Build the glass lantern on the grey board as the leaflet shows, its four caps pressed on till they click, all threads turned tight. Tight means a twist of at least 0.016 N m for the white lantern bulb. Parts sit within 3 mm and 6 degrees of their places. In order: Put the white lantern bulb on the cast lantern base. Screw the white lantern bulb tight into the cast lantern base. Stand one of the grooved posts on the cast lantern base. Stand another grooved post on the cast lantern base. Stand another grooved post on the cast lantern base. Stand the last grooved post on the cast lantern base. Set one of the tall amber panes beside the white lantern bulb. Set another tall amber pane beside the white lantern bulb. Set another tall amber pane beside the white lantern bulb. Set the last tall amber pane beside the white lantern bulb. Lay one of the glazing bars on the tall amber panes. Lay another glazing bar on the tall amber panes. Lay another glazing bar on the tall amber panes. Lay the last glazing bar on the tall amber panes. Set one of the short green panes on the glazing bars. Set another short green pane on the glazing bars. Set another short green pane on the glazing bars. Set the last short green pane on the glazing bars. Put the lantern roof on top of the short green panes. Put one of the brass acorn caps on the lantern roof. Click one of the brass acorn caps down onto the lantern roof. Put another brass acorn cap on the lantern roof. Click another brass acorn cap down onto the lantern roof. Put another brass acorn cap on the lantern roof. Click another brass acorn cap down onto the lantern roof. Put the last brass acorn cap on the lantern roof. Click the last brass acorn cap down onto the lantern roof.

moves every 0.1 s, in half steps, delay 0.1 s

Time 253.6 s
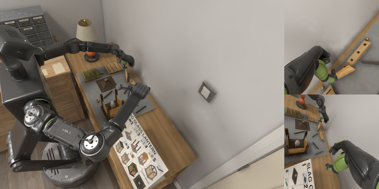C552 R508696399500600501518499598041t515519624i524575626m506575625r490541566l478539559e466658311 L493749515505600501402506481011t516483607i521458564m506456574r490460567l479461560e391694504

L496478499
L497486500
hold
L497496500
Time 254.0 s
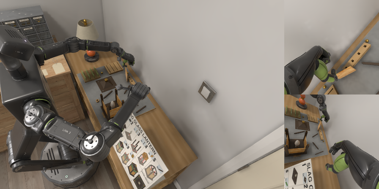C552 R508696399500600501518499598041t515519624i524575626m506575625r490541566l478539559e466658311 L493745514505600501402505481011t516483607i521458564m506456574r490460567l479461560e390692505

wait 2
L484500501499500499500
L469504503499500496500
L462506504e465502524
L465506504500502497500
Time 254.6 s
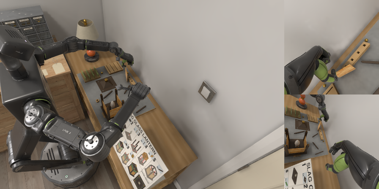C552 R508696399500600501518499598041t515519624i524575626m506575625r490541566l478539559e466658311 L491745515506600501402506481011t516483607i521458564m506456574r490460567l479461560e386693507

L479502501
hold
L499498499
hold
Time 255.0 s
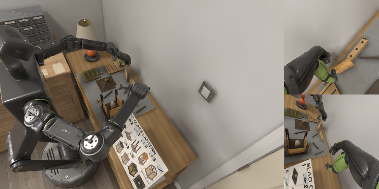C552 R508696399500600501518499598041t515519624i524575626m506575625r490541566l478539559e466658311 L486747515508600501402508482011t516483607i521458564m506456574r490460567l479461560e382693510

Li500501500
Lt501502504i500505512m500500504
Lt504509512i500500540m499497520
Lt499518516i502470559m498476542
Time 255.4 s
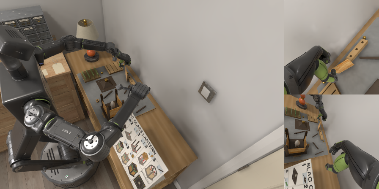C552 R508696399500600501518499598041t515519624i524575626m506575625r490541566l478539559e467658311 L486747515508600501402508482011t516483607i521458564m506456574r490460567l479461560e382693510

Lt497523512i503438548m500445545
Lt498519505i503442522m501447529
Li502462499m502462509
Lt500503500i501485496m501483500
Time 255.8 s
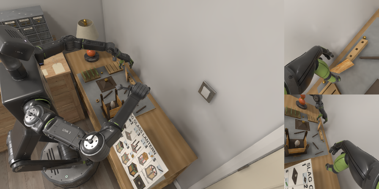C552 R508696399500600501518499598041t515519624i524575626m506575625r490541566l478539559e466658311 L486747515508600501402508482082t515507624i523409628m505411625r490460567l479461560e382693510

Lt499502500i500493498
hold
hold
L497506500t500490502i500510501m500509500
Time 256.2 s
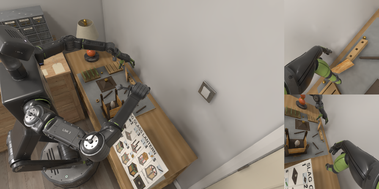C552 R508696399500600501518499598041t515519624i524575626m506575625r490541566l478539559e466658311 L486747515508600501402508482096t515512623i524396625m506394626r490460567l479461560e382693510

L497512500t500486501i500511501m500512500
L497508500t500486501i500513500m500511500
Li500510500m500512500
Lt500494500i500511500m500512500
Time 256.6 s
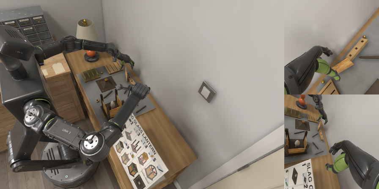C552 R508696399500600501518499598041t515519624i524575626m506575625r490541566l478539559e466658311 L486749515508600501402508482080t515501624i524407626m506405625r490460567l479461560e382694510

Lt500496499i500512500m500512500
L497498500t500499498i500511500m500512500
Lt500492499i500512500m500512500
Lt500491500i500512500m500512500
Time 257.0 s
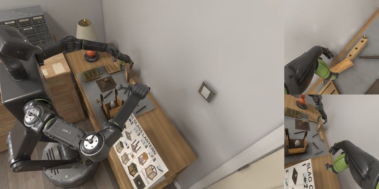C552 R508696399500600501518499598041t515519624i524575626m506575625r490541566l478539559e466658311 L486749515508600501402508482058t515493625i524421626m506419626r490460567l479461560e382694510

Lt500490500i500513500m500513500
Lt500489500i500506500m500506500
Lt500489500i500505500m500506500
Lt500489500
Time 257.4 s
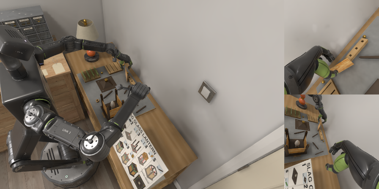C552 R508696399500600501518499598041t515519624i524575626m506575625r490541566l478539559e466658311 L486749515508600501402508482033t515482625i524435626m506434626r490460567l479461560e382694510

Lt500499499i500503499m500503499r500500499
Lt501493498i500505498m500505498r500500498l500500498
Lt500497500i500501500m500501500r500500499l500500499
Lt501490499i500503500m500503499r500500499l500500499
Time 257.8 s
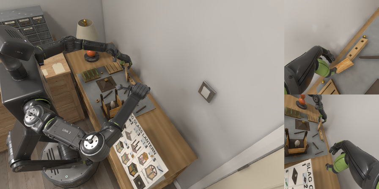C552 R508696399500600501518499598041t515519624i524575626m506575625r490541566l478539559e466658311 L486749515508600501402508482021t515474624i524439625m506438625r490460566l479461560e382694510

Lt501486497i499505499m500505498r500500497l501500497
Lt500499500i500498500m500498500r500500501l501500501
hold
Lt499507502m500495502r500500502l500500502
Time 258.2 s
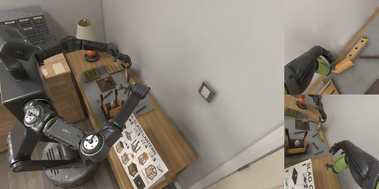C552 R508696399500600501518499598041t515519624i524575626m506575625r490541566l478539559e466658311 L486749515508600501402508482005t516462622i523442624m506442623r490460564l479461557e382694510

hold
hold
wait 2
L499504493500498500500
L500512486499496501500
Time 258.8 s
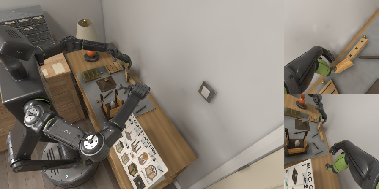C552 R508696399500600501518499598041t515519624i524575626m506575625r490541566l478539559e466658311 L486749515508600501402508482017t515469624i524437625m506437625r490460566l479461559e382694510

L500524483
L500532486500498500500
L499530493
L497520497
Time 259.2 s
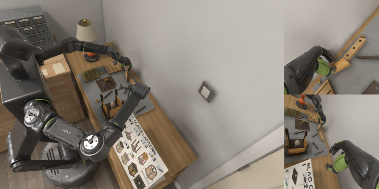C552 R508696399500600501518499598041t515519624i524575626m506575625r490541566l478539559e466658311 L486754512507600500402507480017t515469624i524437625m506437625r490460566l479461559e383696509

L497510500
L497502500
hold
hold
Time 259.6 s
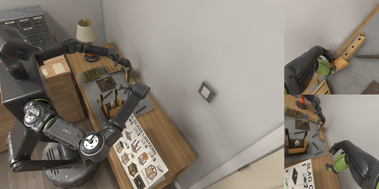C552 R508696399500600501518499598041t515519624i524575626m506575625r490541566l478539559e466658311 L486757512507600500402507480017t515469624i524437625m506437625r490460566l479461559e383698508

Lt500495500i500504500m500505500
hold
Li500504500m500505500
Lt500496500i500504500m500505500
Lt500497500i500504500m500505500
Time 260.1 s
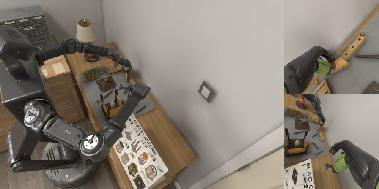C552 R508696399500600501518499598041t515519624i524575626m506575625r490541566l478539559e466658311 L486757512507600500402507480008t515465624i524441625m506442625r490460566l479461559e383698508

Lt500496500i500505500m500505500
Lt500496500i500505500m500505500
Lt500501500i500505500m500501499
Lt500496498i499501499m500503498
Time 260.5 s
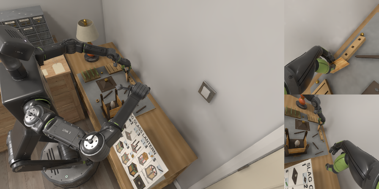C552 R508696399500600501518499598041t515519624i524575626m506575625r490541566l478539559e466658311 L486757512507600500402507480001t515462625i524446626m506446626r490460566l479461559e383698508

Lt501488496i499503498m499505497r500499498l500500498
Lt502480493i498505497m499508496r500500497
Lt502481493i498507497r500500497l501500497
Li498508497m500509496r500500497
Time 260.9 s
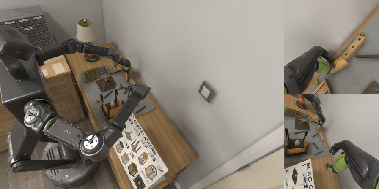C552 R508696399500600501518499598041t515519624i524575626m506575625r490541566l478539559e466658311 L486757512507600500402507480000t515460624i524447625m506447625r490460564l479461558e383698508

Lr500500497l501499498
Lr500500497l501499498
Lr500500497l500500498
Ll500500498
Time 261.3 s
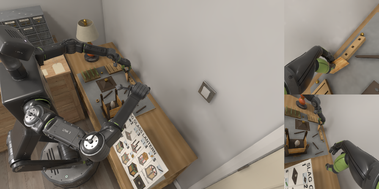C552 R508696399500600501518499598041t515519624i524575626m506575625r490541566l478539559e466658311 L486757512507600500402507480000t516460624i523447625m507447625r490460560l479460554e383698508

Lr500499497l500500498
hold
Ll501501501
hold
hold
Ll501501501
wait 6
L497492500
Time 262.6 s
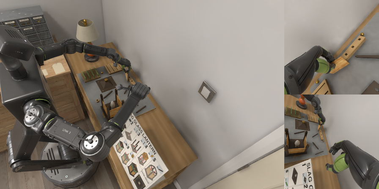C552 R508696399500600501518499598041t515519624i524575626m506575625r490541566l478539559e466658311 L486757512507600500402507480000t516460624i523447625m507447625r491459557l480462554e383698508

L497486500
L497480500
L497472500
L496444496
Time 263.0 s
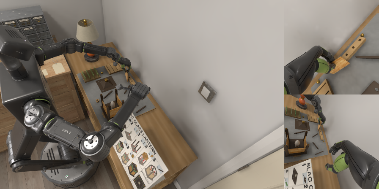C552 R508696399500600501518499598041t515519624i524575626m506575625r490541566l478539559e466658311 L486755512507600500402507480000t516460624i523447625m507447625r491459557l480462554e383697508

L494416491500504500500e497458514
L490400476500512500500
L482396459500520500500
L475400440500530503500
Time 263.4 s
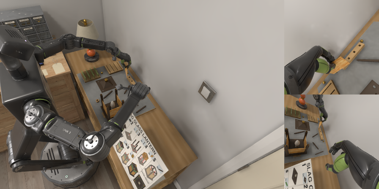C552 R508696399500600501518499598041t515519624i524575626m506575625r490541566l478539559e466658311 L485739510507600500402507484000t516460624i523447625m507447625r491459557l480462554e381689512

L471410428500538503500
L466424415499542501500
L462436408499546501500
L461446401500550503500e503480500
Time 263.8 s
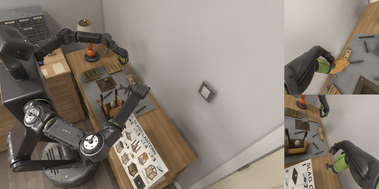C552 R508696399500600501518499598041t515519624i524575626m506575625r490541566l478539559e466658311 L479720494506600499401506511000t516460624i523447625m507447625r491459557l480462554e378682514

L458454395500554503500e508482497
L458464392499554501500e516492493
L458472389499556501500e523496489
L457480391499556501500
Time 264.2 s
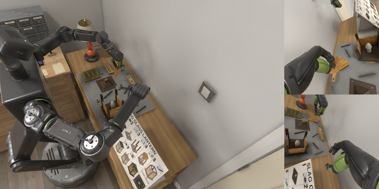C552 R508696399500600501518499598041t515519624i524575626m506575625r490541566l478539559e467658311 L471711475505600498410505543000t516460624i523447625m507447625r491459557l480462554e379679514

L455486389497556500500
L458494392497554500500
L461502401499550501500
L471510431499534501500
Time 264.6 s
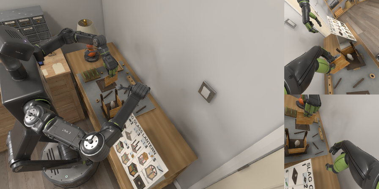C552 R508696399500600501518499598041t515519624i524575626m506575625r490541566l478539559e467658311 L461707448504600496440506579000t516460624i523446625m507448625r491459557l480462554e386680510

L483514460497520500500
L490508484
hold
L496498501
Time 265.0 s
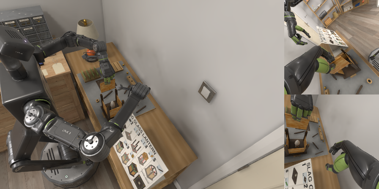C552 R508696399500600501518499598041t515519624i524575626m506575625r490541566l478539559e467658311 L457709437502600495455506589000t516460624i523446625m507447625r491459557l480462554e390682507

hold
hold
hold
hold
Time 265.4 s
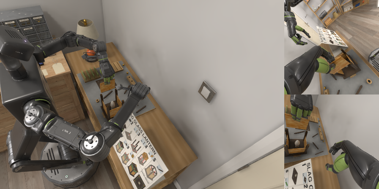C552 R508696399500600501518499598041t515519624i524575626m506575625r490541566l478539559e467658311 L457710437502600494455506589000t516460624i523446625m507448625r491459557l480462554e390682507

hold
L497498503
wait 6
L497504500500502497500
L496510499499502493500
L494514500499502493500
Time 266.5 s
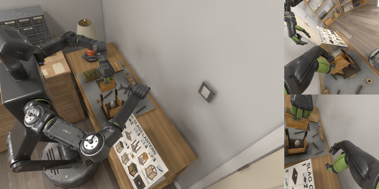C552 R508696399500600501518499598041t515519624i524575626m506575625r490541566l478539559e467658311 L457710437503600494455507589000t516460624i523446625m507448625r491459557l480462554e389683507

L496514501
L499512499
L500508497
L500506497
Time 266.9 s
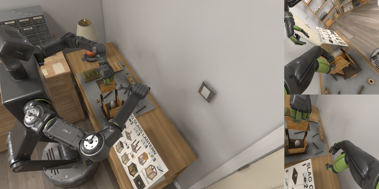C552 R508696399500600501518499598041t515519624i524575626m506575625r490541566l478539559e467658311 L457714437506600494456508589000t516460624i523446625m507448625r491459557l480462554e388685508

L500506497
L496504499
hold
L494500503
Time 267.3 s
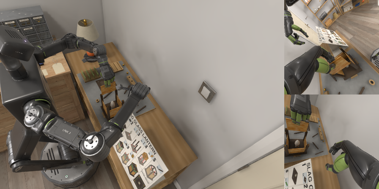C552 R508696399500600501518499598041t515519624i524575626m506575625r490541566l478539559e467658311 L457715436506600493456508589000t516460624i523446625m507448625r491459557l480462554e389686508

L494502506
hold
L500500503
L500502500
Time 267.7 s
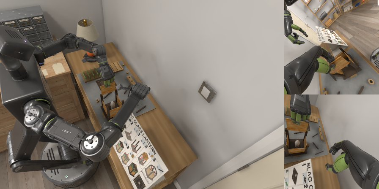C552 R508696399500600501518499598041t515519624i524575626m506575625r490541566l478539559e467658311 L457716437506600494456508589000t516460624i523446625m507448625r491459557l480462554e388687508

L497502497
hold
hold
hold
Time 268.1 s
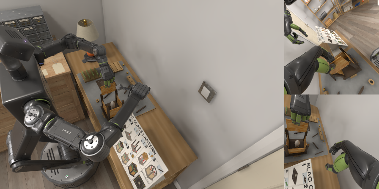C552 R508696399500600501518499598041t515519624i524575626m506575625r490541566l478539559e467658311 L457717437506600494456508589000t516460624i523446625m507448625r491459557l480462554e388687508

L499504499t501489496i499505498m499505497
L499510496
L499512499e501500499
L496512501
L496514504
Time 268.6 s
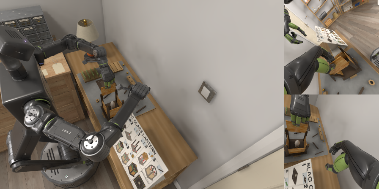C552 R508696399500600501518499598041t515519624i524575626m506575625r490541566l478539559e467658311 L457719436506600494456508590000t516460624i523446625m507447625r491459557l480462554e388688508

L494516506t501492497i499504498m500504498
L494518506499500499500
L494520506
L497526503
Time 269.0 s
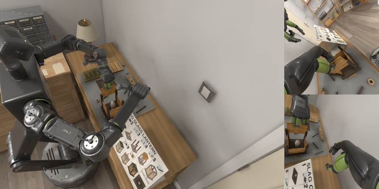C552 R508696399500600501518499598041t515519624i524575626m506575625r490541566l478539559e467658311 L457723437506600493456509589000t516460624i523446625m507447625r491459557l480462554e387690508

L499532499
L499540496
L499550496
L496558499
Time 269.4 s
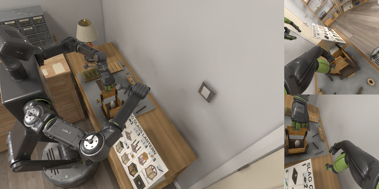C552 R508696399500600501518499598041t515519624i524575626m506575625r490541566l478539559e467658311 L457730437506600493456509589000t516460624i523446625m508447625r491459557l480462554e386694508

L496560501
L496558504
L496550501e494522494
L497538500e499512496
